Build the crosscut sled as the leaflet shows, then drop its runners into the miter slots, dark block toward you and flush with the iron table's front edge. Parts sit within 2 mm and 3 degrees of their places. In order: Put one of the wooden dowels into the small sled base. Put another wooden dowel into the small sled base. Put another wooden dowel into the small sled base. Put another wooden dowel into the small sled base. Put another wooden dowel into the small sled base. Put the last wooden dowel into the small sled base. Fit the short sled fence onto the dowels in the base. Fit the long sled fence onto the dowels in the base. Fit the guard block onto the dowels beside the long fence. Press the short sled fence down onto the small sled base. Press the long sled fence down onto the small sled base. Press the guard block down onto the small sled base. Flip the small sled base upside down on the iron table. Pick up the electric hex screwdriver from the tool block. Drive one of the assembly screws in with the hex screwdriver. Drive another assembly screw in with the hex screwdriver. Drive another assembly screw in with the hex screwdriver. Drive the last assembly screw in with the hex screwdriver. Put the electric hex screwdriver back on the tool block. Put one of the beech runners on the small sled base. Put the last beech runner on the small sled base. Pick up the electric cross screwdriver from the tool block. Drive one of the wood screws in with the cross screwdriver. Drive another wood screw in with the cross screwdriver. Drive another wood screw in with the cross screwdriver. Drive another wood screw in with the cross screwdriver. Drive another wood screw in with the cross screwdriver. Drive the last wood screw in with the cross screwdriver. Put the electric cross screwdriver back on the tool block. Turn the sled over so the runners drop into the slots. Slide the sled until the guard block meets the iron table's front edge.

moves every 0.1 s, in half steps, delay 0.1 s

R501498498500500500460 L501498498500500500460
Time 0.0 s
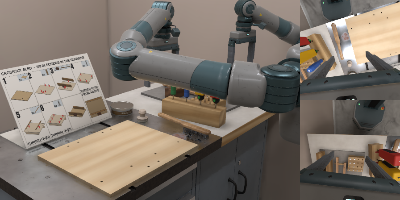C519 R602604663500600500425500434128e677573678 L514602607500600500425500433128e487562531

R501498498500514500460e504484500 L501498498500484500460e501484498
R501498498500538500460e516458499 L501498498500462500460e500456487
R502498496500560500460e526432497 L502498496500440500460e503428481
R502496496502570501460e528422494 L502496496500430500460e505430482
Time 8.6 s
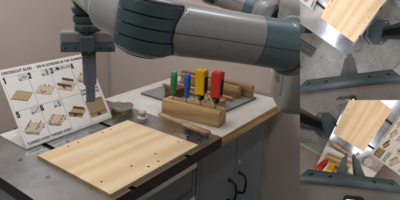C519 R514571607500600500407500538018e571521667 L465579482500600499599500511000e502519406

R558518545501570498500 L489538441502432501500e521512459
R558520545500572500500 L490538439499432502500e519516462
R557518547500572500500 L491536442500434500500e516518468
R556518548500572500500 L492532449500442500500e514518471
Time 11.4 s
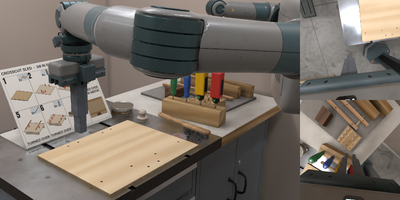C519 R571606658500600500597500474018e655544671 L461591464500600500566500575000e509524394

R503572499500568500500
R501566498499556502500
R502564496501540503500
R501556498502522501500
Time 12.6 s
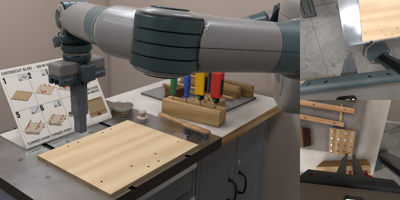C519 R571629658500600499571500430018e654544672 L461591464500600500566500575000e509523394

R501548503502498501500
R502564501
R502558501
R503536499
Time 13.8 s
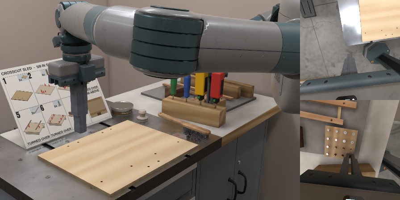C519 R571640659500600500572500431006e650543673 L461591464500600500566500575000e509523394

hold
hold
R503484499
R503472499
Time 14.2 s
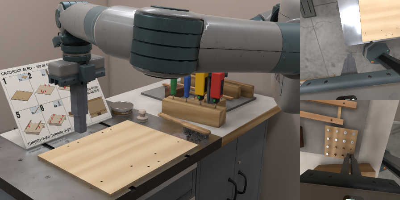C519 R571640659500600500572500431006e650543673 L461591464500600500566500575000e509523394

R503462499
R501458498e511506496
R502452496e511506496
R501438498500498500500e513506496
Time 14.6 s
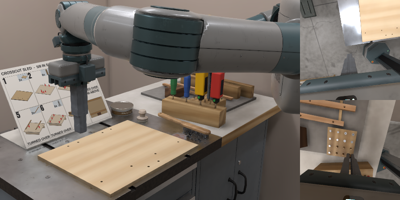C519 R571634659500600500572500431006e652544672 L461591464500600500566500575000e509523394

R501406498500486500500e516504495
R501376498500474500500e513502496
R501354498500466500500e501504498
R500346496501464498500
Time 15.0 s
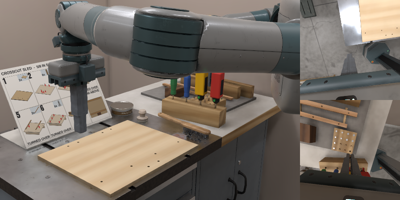C519 R571618659499600500578501438006e656545671 L461591464500600500566500575000e509524394

R484348487501464498500
R462360477501462498500
R428396457499456497500
R396434441499452497500
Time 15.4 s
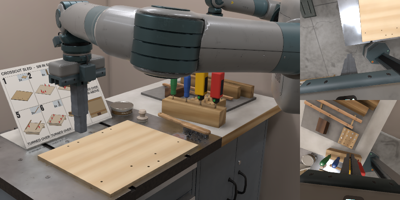C519 R567592657499600500590501456006e651543673 L461591464500600500566500575000e509523394

R373468427500452500500
R364486423500458500500
R365496421499462502500
R365498421499464502500e335462498
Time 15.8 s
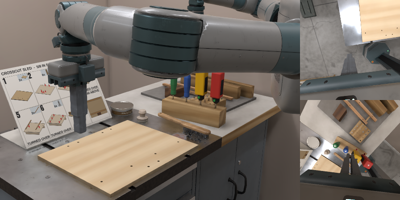C519 R546587645501600500598499482006e626536678 L461591464500600500566500575000e508523394

R367498422499462502500e341460487
R365496421501462503500e340462475
R364496423501462503500
R364500423501462503500
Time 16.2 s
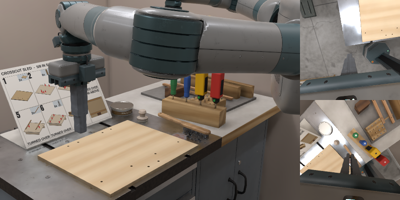C519 R522587632501600500600499505006e597529677 L461591464500600500566500575000e509524394

R366512424498460504500
R370528425498460504500
R376552431498462504500
R385574435501464503500
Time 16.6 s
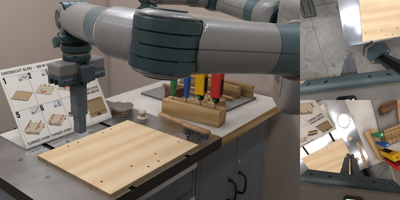C519 R499590619501600500596499528006e572527668 L461591464500600500566500575000e509524394

R394594440501464503500
R400604445501464503500e399544434
R404610447500464504500e410550434
R405610448500464504500e410556426
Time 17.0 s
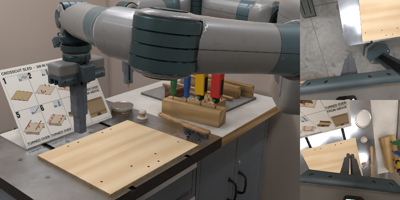C519 R480606608502600500588499548006e552532657 L461591464500600500566500575000e509524394

R405612448500462504500e416560422
R408610451501464503500
R424598460501470503500
R443584471501478503500
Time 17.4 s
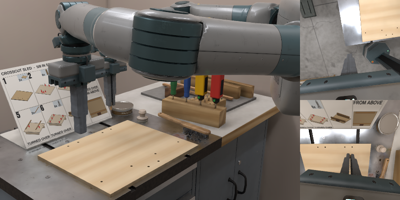C519 R464625599501600500575499566006e537542644 L461591464500600500566500575000e509524393

R471570486
R488556496
R500534504
hold
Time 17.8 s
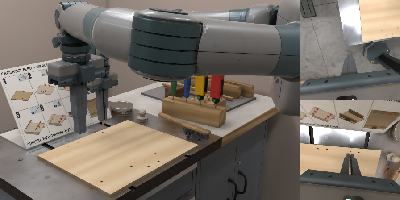C519 R458637596501600500570499572006e531549636 L461591464500600500566500575000e509524393

R501502503499500502500
R502498501
hold
hold
hold
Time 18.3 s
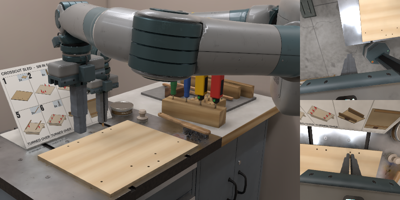C519 R458638596500600500570500572006e531551636 L461591464500600500566500575000e509524393

hold
hold
R504498502
hold
hold
R502498501
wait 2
R498514504
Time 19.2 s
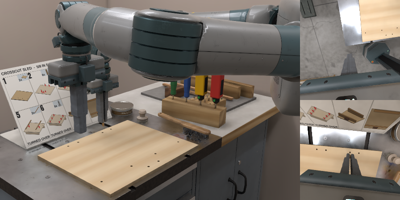C519 R458638596500600500570500572006e532551636 L461591464500600500566500575000e509524393

R495530506
R495538506
R496534504
R499526502
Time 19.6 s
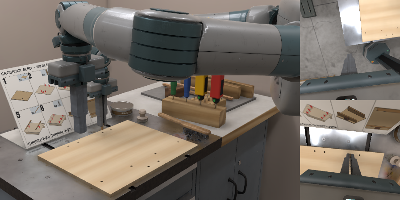C519 R457643597500600500570500572006e531553635 L461591464500600500566500575000e509524393

R502522501
R504518500
R504520500
hold
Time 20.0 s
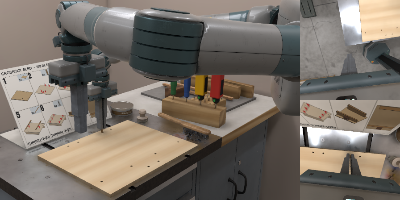C519 R457645597499600500570501572006e531555634 L461591464500600500566500575000e509524394

hold
hold
R504504500
R504490500
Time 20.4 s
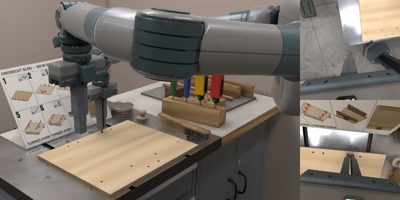C519 R457645597499600500570500572006e531555634 L461591464500600500566500575000e509524394

R507478499
R508466497
R510458494
R510462494
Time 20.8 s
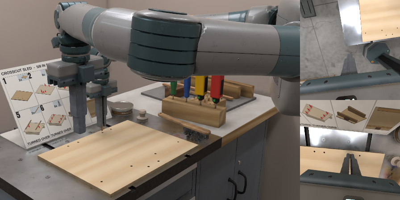C519 R457642597500600500570500572006e531554635 L460591464500600500566500575000e509524394

R507474495
hold
hold
R502498501
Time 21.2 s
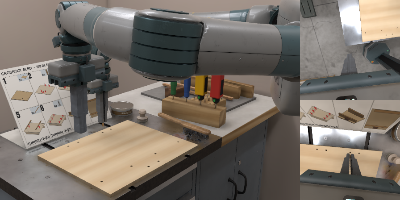C519 R458638596500600500570500572006e532551636 L461591464500600500566500575000e509524393

hold
hold
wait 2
R500512504
R499526506
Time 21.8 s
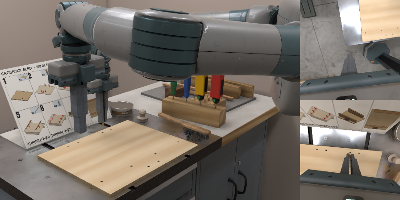C519 R458638596500600500570500572006e532551636 L461591464500600500566500575000e509524393

R499532506
R500528504
R501520503
R502518501
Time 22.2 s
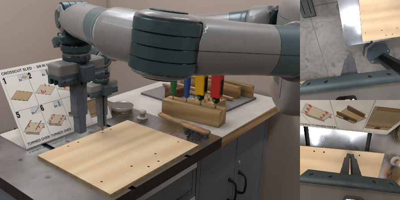C519 R457644597500600500570500572006e531554635 L461591464500600500566500575000e509524393

R502516501
R503518499
R502516501
R502514501
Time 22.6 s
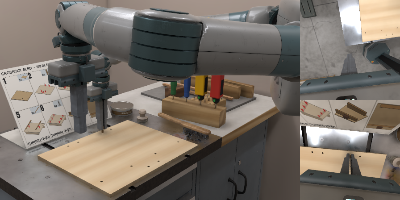C519 R457646597500600500570500572006e531556635 L461591464500600500566500575000e509524393

hold
hold
hold
R504504502
R504502502500500500514
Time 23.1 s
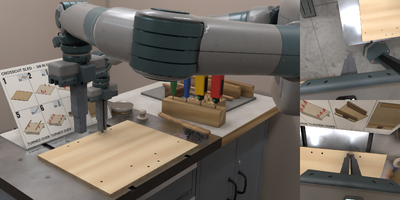C519 R457647597500600500570500572006e531556634 L461591464500600500566500575000e509524394

R504500502500500500512
hold
hold
R503494499
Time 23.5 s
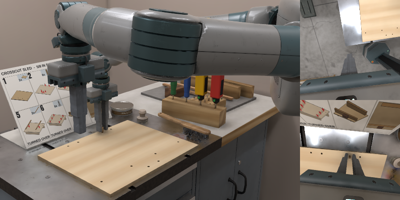C519 R457648597500600500570500572018e531556634 L460591464500600500566500575000e509524394

R503488499
R503480499
R502474501
R502470501
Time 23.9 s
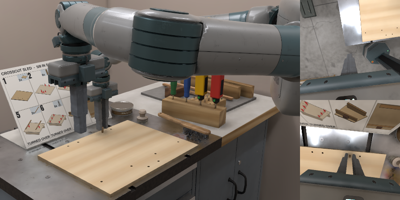C519 R457645597500600500570500572018e531555635 L461591464500600500566500575000e509524393

R507460504
R516446508500504500500
R542424523500516500500
R569404541500530500500
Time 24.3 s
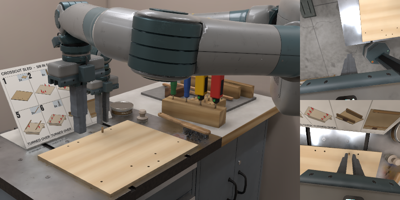C519 R458638598500600500571500571018e532552637 L461591464500600500566500575000e509524393

R591392555500540500500e570434582
R600386559500544500500e577436579
R602386560499544497500e583440575 Le495502506
R600384559499544497500
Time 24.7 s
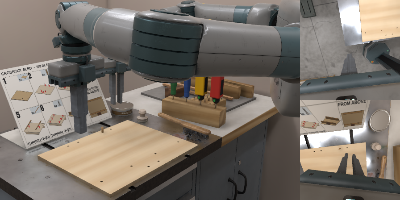C519 R473620607498600500585501553018e544542650 L461591464500600500566500575000e509525393

R602388560499544497500
R604390561499546497500
R610402566499546497500
R621418572499546497500
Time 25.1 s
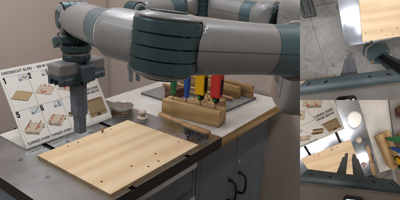C519 R490601618499600500596501529018e560533663 L461591464500600500566500575000e509524393

R629446576499546497500
R637468580499546497500
R639486584499546497500
R641494584499546497500
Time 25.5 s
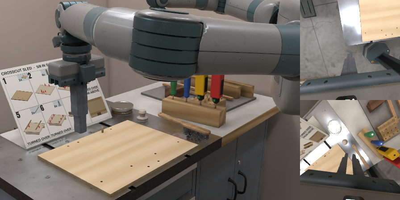C519 R512592631499600500600501501018e583531673 L461591464500600500566500575000e509524394

R641498584499544497500
R642500583499544497500
R640506582501550498500
R635518579501554498500
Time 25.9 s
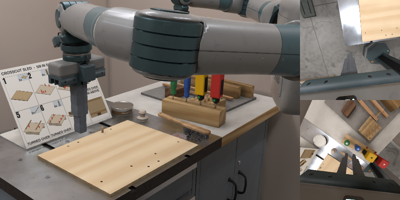C519 R536592646499600500597501475018e611535679 L461591464500600500566500575000e509524394

R625548572501552498500e640534483
R611580565499546497500e624536480 Le498504504
R590612552499542497500e601530477
R571626540501540498500e575520480
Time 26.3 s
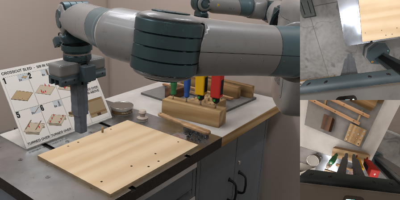C519 R557601659499600500585500447018e638540677 L461591464500600500566500575000e509525394

R551624528501534498500e547512486
R538608519503526499500
R522582509
R512560504502506501500
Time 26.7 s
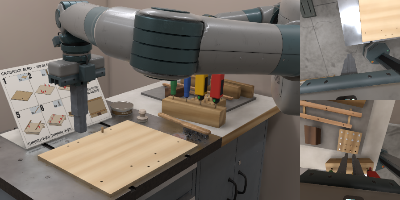C519 R565622664501600500573499431018e648543674 L461591464500600500566500575000e509524394

R504534500
R501514498
hold
hold
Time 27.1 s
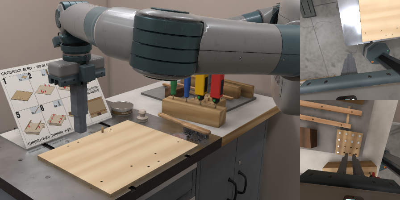C519 R566629664500600500572500430018e649543674 L461591464500600500566500575000e509524394

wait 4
R500496496
hold
hold
hold
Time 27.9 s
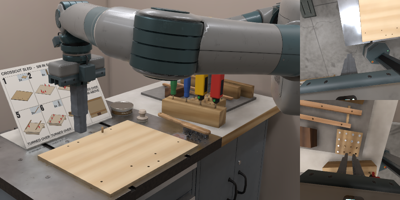C519 R566628664500600500572500431018e648543674 L461591464500600500566500575000e509524394

hold
R501524498
R501550498
R502564496
R501558498
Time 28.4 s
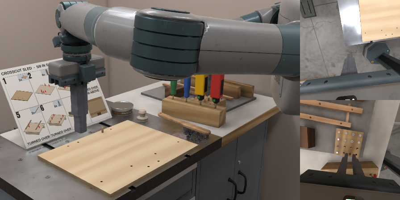C519 R566634664500600500572500431018e647543674 L461591464500600500566500575000e509524394

R502536496
R501516498
hold
R501498498499500502492
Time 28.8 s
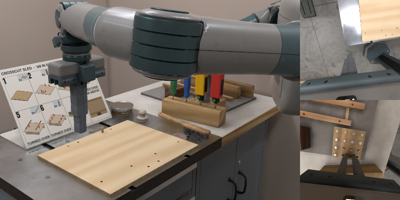C519 R565640664500600500572500431018e644543675 L461591464500600500566500575000e509524394

hold
hold
hold
R504496497500500500490
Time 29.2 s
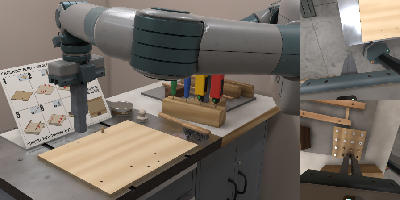C519 R565640664500600500572500431010e645543675 L461591464500600500566500575000e509524394

hold
hold
R501498498
hold
hold
